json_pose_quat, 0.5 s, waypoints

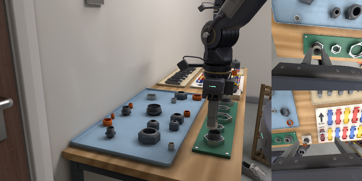R 372 -403 1056, 1 0 -100, 0 -100 0, 110. L 309 151 898, 0 0 -100, 0 -100 0, 27. Base. Camera 240 806 1164, 39 -88 -28, -91 -41 -1
{"right": {"position": [0.372, -0.403, 1.056], "rotation": [0.000, 1.000, 0.000, 0.004], "gripper": 0.110}, "left": {"position": [0.309, 0.151, 0.898], "rotation": [0.001, 1.000, 0.000, 0.001], "gripper": 0.027}, "base": [0.000, 0.000, 0.000]}

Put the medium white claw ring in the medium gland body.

{"left": {"position": [0.301, 0.150, 0.885], "rotation": [0.002, 1.000, 0.000, 0.001], "gripper": 0.022}}
